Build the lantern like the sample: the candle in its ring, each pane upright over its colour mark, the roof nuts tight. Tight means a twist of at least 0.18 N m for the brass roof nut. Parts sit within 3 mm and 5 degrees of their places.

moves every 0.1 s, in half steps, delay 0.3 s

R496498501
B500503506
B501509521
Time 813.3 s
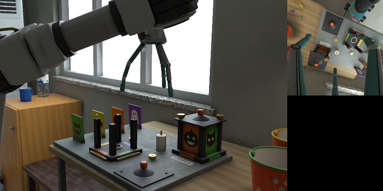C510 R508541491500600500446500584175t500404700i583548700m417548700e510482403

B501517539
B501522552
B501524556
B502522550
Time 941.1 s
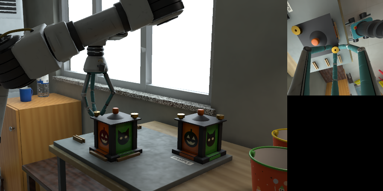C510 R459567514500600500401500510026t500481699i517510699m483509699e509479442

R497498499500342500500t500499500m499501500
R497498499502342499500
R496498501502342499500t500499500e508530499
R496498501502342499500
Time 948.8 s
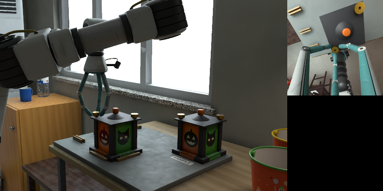C510 R459567514500600500500500400032t500477699i519511699m481511699e512487444

R496498501500340500500
R496498501500342500500
R496498501500342500500e506528500
R498498501500340500500
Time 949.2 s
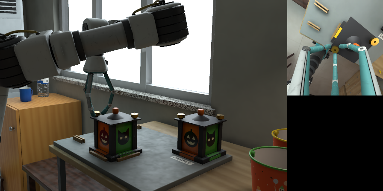C510 R458567514500600500576500435033t500477700i520511699m481511699e513492444

R498498501500340500500e506522494
R497498499500340500500
R496498499500340500500
R496498499500340500500e504522499
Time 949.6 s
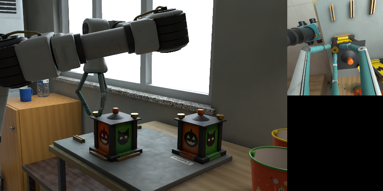C510 R458567514500600500599500516033t500477700i520511699m481511699e514496445

R496498501500340500500
R498498501500340500500
R498498501500348500500
R497500499500388500500e503512495
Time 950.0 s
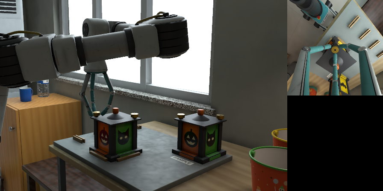C510 R458567513500600500561500580033t500477700i520511699m481511699e514499446

hold
R496498499
hold
hold
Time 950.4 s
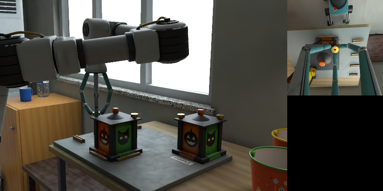C510 R458567514499600500484500599033t500477700i520511699m481511699e515502446

hold
R498498501499506498500t500503500i498499500m502499500
R498498501499518498500t500505500i497498500m504498500
R498498501500558500500t500505500i497498500
R496498501502602499500t500504500i497498500m503498500
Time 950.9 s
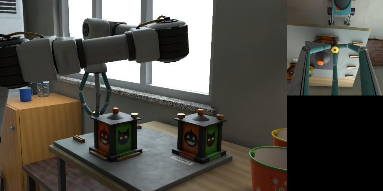C510 R458567513499600500473500596033t500477700i520511699m481511699e515502446

R496498501502636499500t500503499i497499499m503498499
R496498499500652500500t500507497i492496497m507495497e498482488
R496498499500658500500t500509497i490495497m510493496
R496498499500660500500t500509497i491495497m510493496
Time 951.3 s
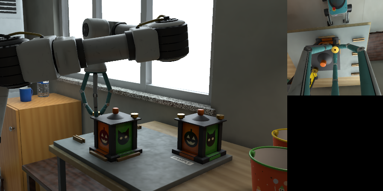C510 R458567514500600500497500600025t500482700i517509699m484509699e515501446

R496498501500660500500t500509497i491494497m510492496e497480490
R496498501500660500500i492494497
R496496501500660500500
R496496501500662500500e498480488
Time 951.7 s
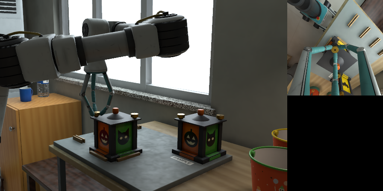C510 R458567513500600500572500569021t500483699i514509698m486509699e514498445

R496496501500662500500
R496498501500662500500t500510497i489493496m512490495e497474484
R496498501500660500500t500509498i491494497m510491496
R498498501500660500500i491493497
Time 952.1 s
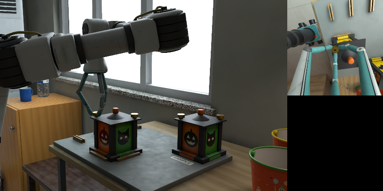C510 R458567513500600500599500490021t500483699i514509698m486510699e514495445

R498496501499660498500t500510497i490492496m512489495e494474489
R496498501499662498500t500508497i492493497m509491496
R496498501499662498500t500509497i491492496m511490495
R496498501500662500500t500511497i489492496m513489495e493474490
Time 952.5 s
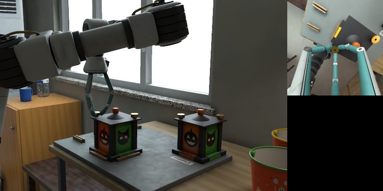C510 R458567513499600500565500424021t500483699i514509698m486509699e513491444

R498496501500660500500t500512496i486491495m514488494
R498496501500660500500
R498498501500660500500e492474488
R498498501500662500500t500508498i492494497m508491497
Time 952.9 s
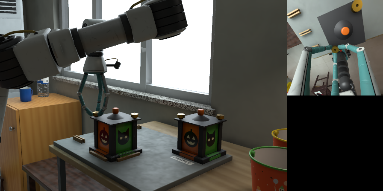C510 R458567513500600500483500401021t500483699i515508698m486509698e512487444

R498496501500662500500m509490496e488468489
R498498501499662498500m508491497
R498498501499660498500
R497498499500652500500t500509497i491493497m509490496e486468490
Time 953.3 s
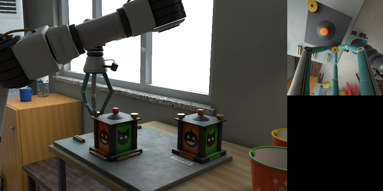C510 R458567514500600500409500459021t500483699i515508698m486509699e510482443

R497498499500612500500t500510497i489492496m511489495
R497496499500566500500t500508497i492494497m508491496
hold
hold
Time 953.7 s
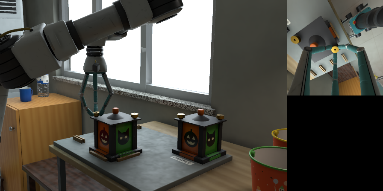C510 R458567514500600500406500534021t500483699i515508698m486509699e508476443

hold
hold
R497498499500490500500t500507498i494496498m506494497
R497498499500474500500t500502499i498499499m502498499
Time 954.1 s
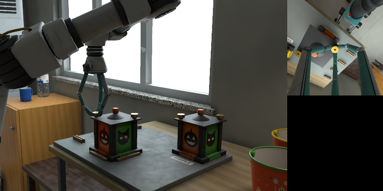C510 R458567514500600500426500567021t500482699i515508698m486508699e507474442

R498498501500434500500t500499500i501500500m499500500
R498496501500394500500i502500500m499500500
R498498501500364500500t500498500i502500500m499501500e514532498
R498498501500350500500t500498500i502500500m498502500
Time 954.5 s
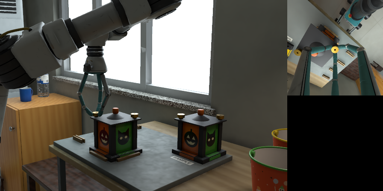C510 R458567513500600500421500561023t500482699i515509699m485509699e507475442

R496498501500344500500t500498500
R496498501500340500500t500499500m498501500
R496498499500340500500t500499500i501501500m498501500e513534500
R497498499502340499500
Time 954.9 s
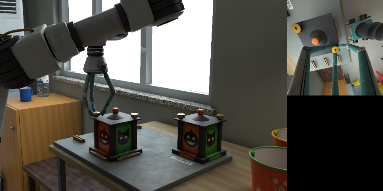C510 R458567514500600500400500495028t500479699i518510699m483510699e509479442

R497498499502340499500
R497498499502340499500t500499501i501501501m499500501e508530498
R498498501500340500500
R496498501499340498500
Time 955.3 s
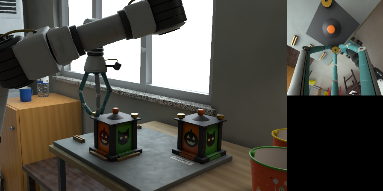C510 R458567514500600500439500421031t500478699i519510699m481511699e511484443

R496498501500340500500e508528499
R496498499500340500500
R497498499500340500500
R498498501500340500500e508526498
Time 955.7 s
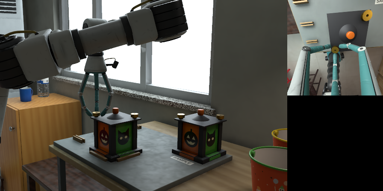C510 R458567514500600500521500402033t500477700i520511700m480511700e512489444

R498498501500340500500
R496498501500342500500
R496498499500342500500e507526496
R496498499500340500500
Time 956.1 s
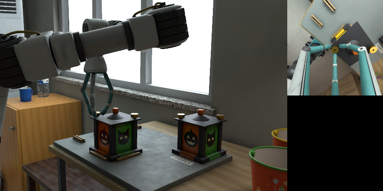C510 R458567513500600500588500453033t500477700i520511700m480511700e513493444

R498498501500340500500e505522496
R496498501500340500500
R498498501500340500500
R496498499500340500500e505524496
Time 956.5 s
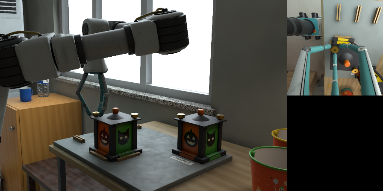C510 R458567514500600500593500537033t500477700i520511700m480511700e514497445

R497500499500340500500
R498498501500348500500
R498498501500388500500e503512495
R496498501
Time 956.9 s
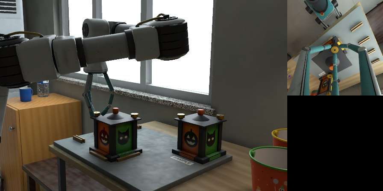C510 R458567514500600500532500595033t500477700i520511700m480511700e515500446

hold
R496498499
hold
hold
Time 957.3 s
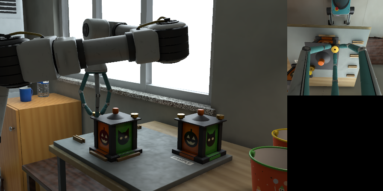C510 R458567514500600500475500597033t500477700i520511700m480511700e515502446

R498498501500506500500t500504500i497498500m503499500
R498498501500518500500t500506500i495497500m505498500
R498498501499558498500i495497500m505498500
R496498499499602498500t500504499i495498499m505497499
R496498501499636498500t500508497i490495496m509495496e499484492
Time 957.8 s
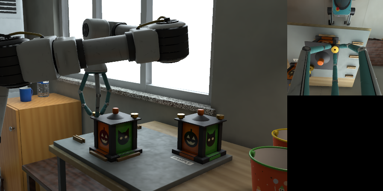C510 R458567514500600500473500596031t500478700i519511700m481511700e515502446

R496498501500652500500i489495496m509493496
R496498501502658499500i492496497m508494497
R496496499502660499500t500508497i491495496m509493496e498478486
R496496499500660500500t500509497i490494496
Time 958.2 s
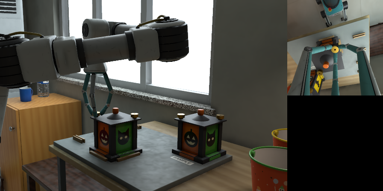C510 R458567513500600500516500599022t500482700i515508699m486509699e515501446

R496496501500660500500
R496496501500660500500m509492496e497480490
R496496501500660500500
R496496501502660499500i491494497
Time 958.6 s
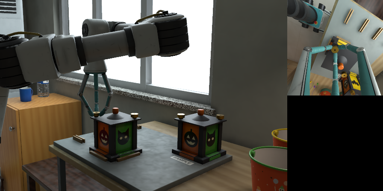C510 R458567513500600500585500552021t500483699i514509699m486509699e514498445

R496498501500662500500t500510497i490492496m512491495e496476487
R496496501500662500500t500511496i488491495m513490494
R496496501500662500500t500512496i486490494m515489494
R496496501500660500500
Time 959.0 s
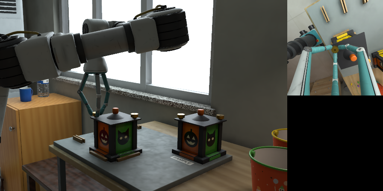C510 R458567513500600500595500469021t500483699i514509699m485509699e514494445

R498496501499660498500e494474489
R498496501499660498500m514488494
R499496503499662498500
R496498501500662500500t500508498i491493497m509491497e493474490
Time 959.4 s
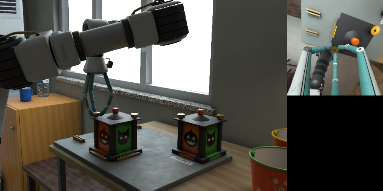C510 R458567513499600500537500407021t500483698i514509699m486509699e513491444

R498496501500662500500
R498496501500660500500i490492496m510491496e488466489
R498496501500660500500
R498498501500660500500t500510497i488492495m511489495
